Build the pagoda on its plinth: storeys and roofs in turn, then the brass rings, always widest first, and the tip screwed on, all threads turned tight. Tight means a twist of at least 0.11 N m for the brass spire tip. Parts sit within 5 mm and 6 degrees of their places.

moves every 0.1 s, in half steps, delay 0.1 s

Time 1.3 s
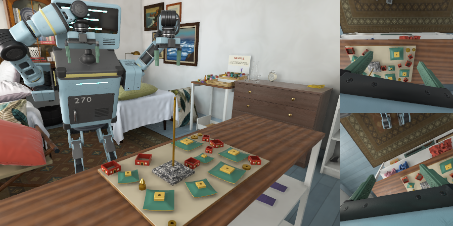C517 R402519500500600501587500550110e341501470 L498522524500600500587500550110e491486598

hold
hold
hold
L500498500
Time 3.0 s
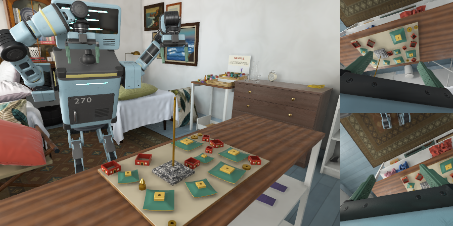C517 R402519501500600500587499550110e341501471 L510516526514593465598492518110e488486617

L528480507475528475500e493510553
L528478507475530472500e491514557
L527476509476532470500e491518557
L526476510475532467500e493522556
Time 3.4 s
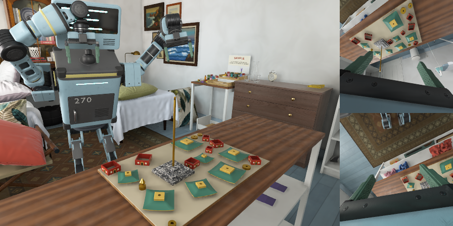C517 R402519501500600501587499550110e341501471 L515512527522582448597475501110e486489629

L522474510475532463500e492526558
L519472511474532460500e493530556
L517472510474532457500e496536555
L517470510472530452500e497542554
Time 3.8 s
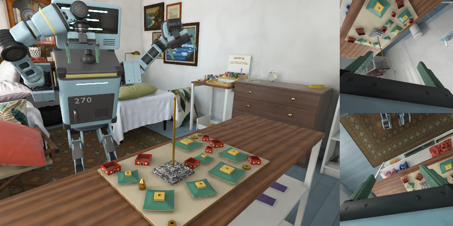C517 R402519501500600501587499550110e341501471 L520505529528560425582444485110e485496642

L517468510471528449500e501546551
L516468512471524446500e504552546
L517466510469522445500e509556542
L516468509468518443500e515564534
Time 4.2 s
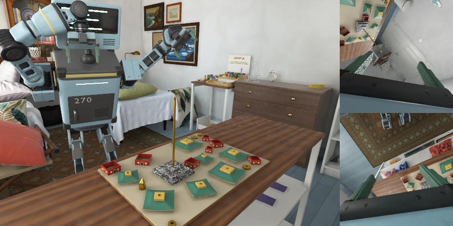C517 R402519501500600501587499550110e341501471 L524498532530529409550414488110e486507652

L512466507466514442500e519566527
L505466503465514441500e522568517
L493466501464512438500e527570509
L478470494462512437500e532570500
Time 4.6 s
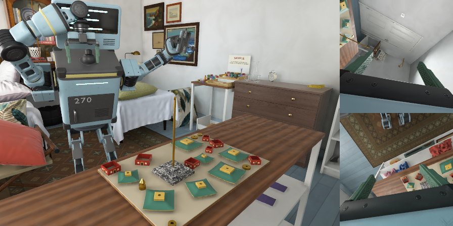C517 R402519501500600500587499550110e341501471 L525492533526497404512401507110e491522656

L459472491460514436500e537566487
L445476487461516439500e536560477
L429482483463518440500e538556469
L422490483465520444500e538548462
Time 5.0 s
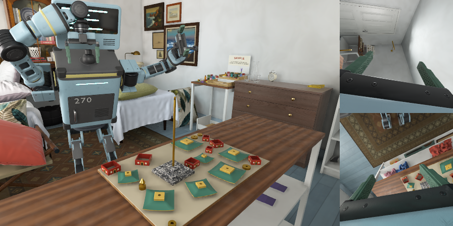C517 R402518501500600500587499550110e341501471 L514486530502458409464415539110e499535651

L412502480470522448500e537540455
L410512481472524452500e535530451
L407522482476524454500e534526453
L405530481482526455500
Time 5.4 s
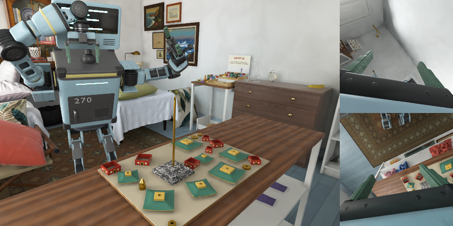C517 R402518501500600500587499550110e341501471 L497488526472446421447440560110e506543642

L403538484484528456500
L405548485488528456500
Re500500500 L407556489490528457500e520506452
L410562493491528456500e519500451
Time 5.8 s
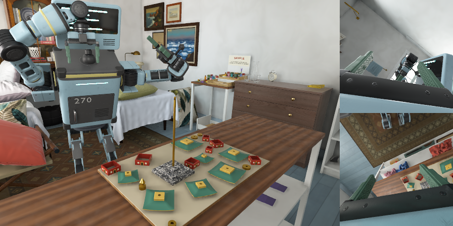C517 R402519501500600500587500550110e341501471 L476496523441452436446465576110e512546631

L411568495492530454500e520496449
L419574497497530457500e517494450
L427576502498528460500e512494454
L434578506498528460500e512492459
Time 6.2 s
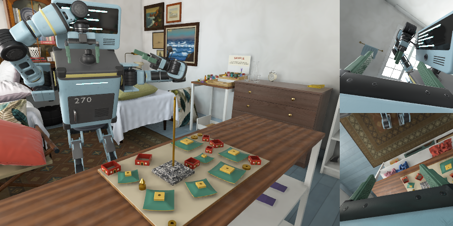C517 R402519501500600500587500550110e341501471 L457511522416473453456485588110e515545621

L443580507499528458500e510490458
L451578509500526459500e509486459
L460578510501524462500e506488462
L469574510500522463500e504486465
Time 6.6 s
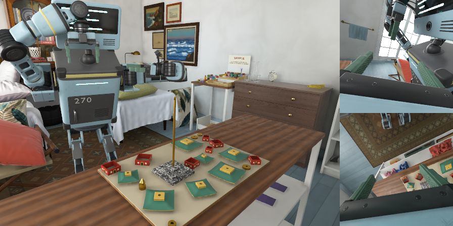C517 R402519501500600500587500550110e341501471 L445529523404500472472497596110e516542612

Re497498501 L478570510502520464500e503484470
L484566512503518467500e500482475
L489562512503516470500e500488475
L492554509502516471500e500486475
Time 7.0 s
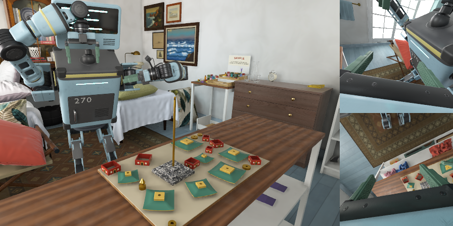C517 R402519501500600500587499550110e341501471 L441544526404525486486501599110e517539606

L498548508502514476500e500488479
L501542507503510479500e498486483
L502536508502510480500
L503528506500508484500
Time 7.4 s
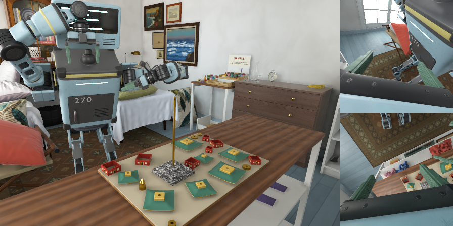C517 R402519501500600501587499550110e341501471 L440554528409542496496501600110e517537602

L502522504502506488500
L501516503503504490500
L502510501501502494500
hold
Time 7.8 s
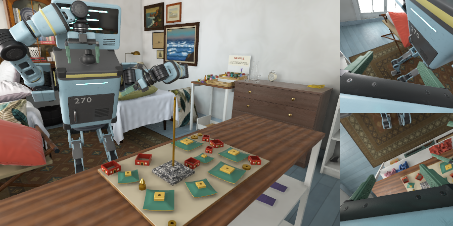C517 R402519501500600500587499550110e341501471 L441559528413550500500500600110e517536600

hold
hold
B502502499
B508506498
B515512495
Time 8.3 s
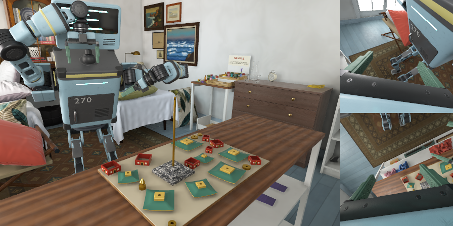C517 R402518501501600500587499549110e342501470 L441559528413550500500500600110e518536599

B523518493
B529523491
B534527490
B538531488
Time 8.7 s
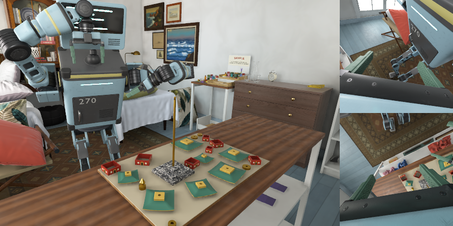C517 R413518495500600500588499547110e353501465 L452559521413550502503500600110e532536589

B542533487
B544534486
B545535486
B544535487
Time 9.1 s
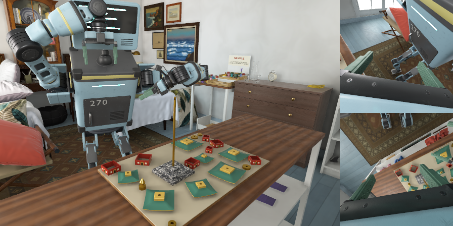C517 R431519484500600500590499544110e370501457 L472559509414550506507500600110e555536573

B542533487
B540531488
B536528489
B530524491
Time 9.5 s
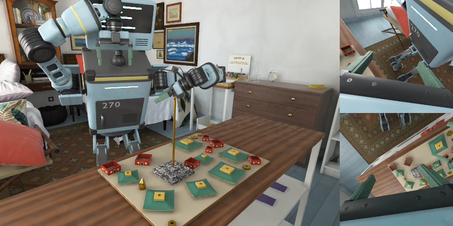C517 R449519473500600500591500540110e386501448 L490559496414550509510500599110e575536558

B524520492
B518515494
B511509496
hold
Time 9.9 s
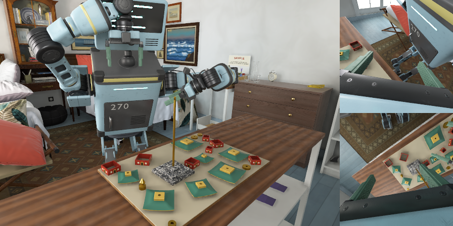C517 R459519466500600500592500538110e394501444 L500559489414550511513500599110e584536550

hold
hold
hold
hold
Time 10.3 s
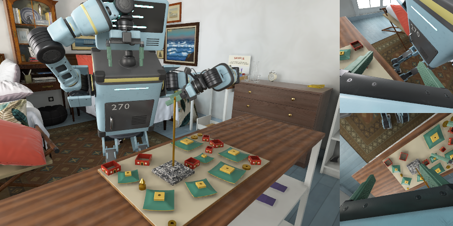C517 R458518466500600500592499538110e393501444 L499559489414550511513500599110e584536550

hold
hold
hold
E507507
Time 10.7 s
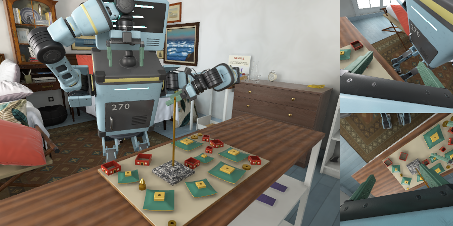C517 R458518466500600500592499538110e393501444 L500559489414550511513500599110e584536550

E522523
E534536
E532534
hold
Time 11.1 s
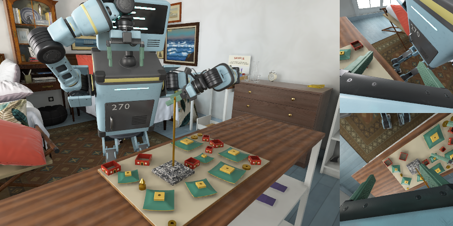C517 R458519466500600500592499538110e394501444 L500559489414550511513500599110e584536550

hold
hold
hold
hold
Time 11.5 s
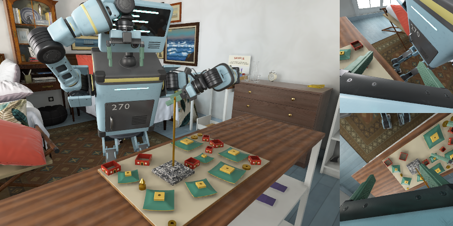C517 R458519466500600500592499538110e394501444 L500559489414550511513500599110e584536550

hold
R500504500500500500462 L501498503
R505524496506504501500e489500498 L505486512
R510548492512508503500e486510492 L509468524
R515570490520512502500e492534479 L515450537
R519588488526516504500e498554468 L519438546
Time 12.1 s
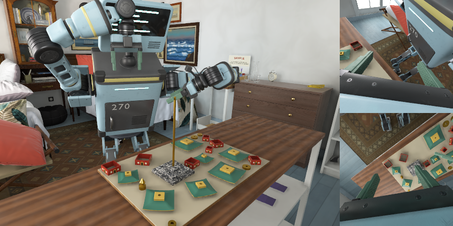C517 R460528465499600509594498533072e392504442 L502552494414550511513500599110e584535556

R520598486527518505500 L522432550
R521598484526518504500 L522430553
R520598486526518504500 L522432553
R520596486526516504500e500564477 L519436551
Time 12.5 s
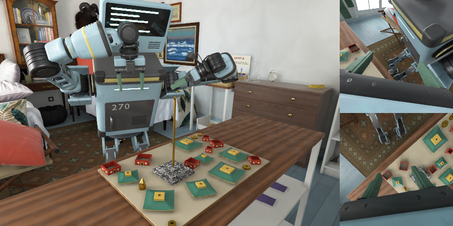C517 R464546462499596527598496521072e392519435 L506539504414550511512500599110e584534566

R520596486526516504500 L516448540
R520596486526518504500 L512462528
R520598486526518504500 L505480515
R519596483526518504500
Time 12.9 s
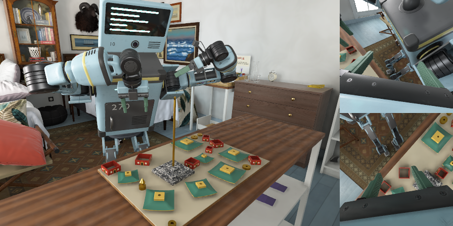C517 R469567459500589545600496507072e392534431 L509529512414550511512500599110e584534570

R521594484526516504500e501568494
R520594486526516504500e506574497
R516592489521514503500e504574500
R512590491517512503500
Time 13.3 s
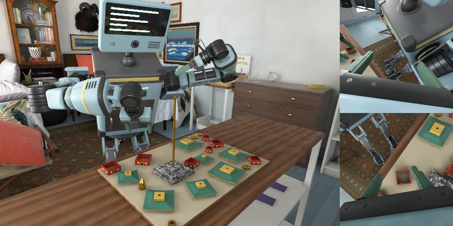C517 R473588456504579562600499494072e394551430 L509529512414550511513500599110e584534570

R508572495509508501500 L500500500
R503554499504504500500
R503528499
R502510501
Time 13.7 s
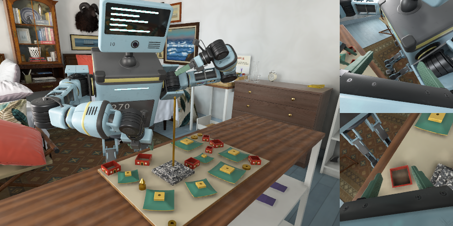C517 R474602454507574567599501489072e394559431 L509529512414550511513500599110e584534570

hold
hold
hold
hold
